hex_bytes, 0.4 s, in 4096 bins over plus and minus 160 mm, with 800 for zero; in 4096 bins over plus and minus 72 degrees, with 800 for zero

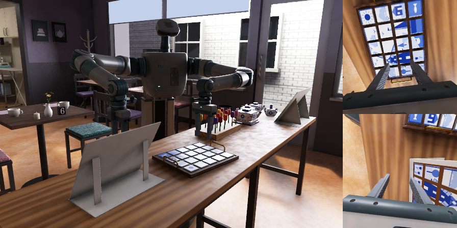R -228 409 1131, 0 100 0, 65 0 -76, 68. L 172 420 1320, 0 100 -1, -65 1 76, 68. Base. Camera 1276, 0 23 97, 100 -1 0

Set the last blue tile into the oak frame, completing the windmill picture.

80080080080080080077A2BE76679980080080077A800800800
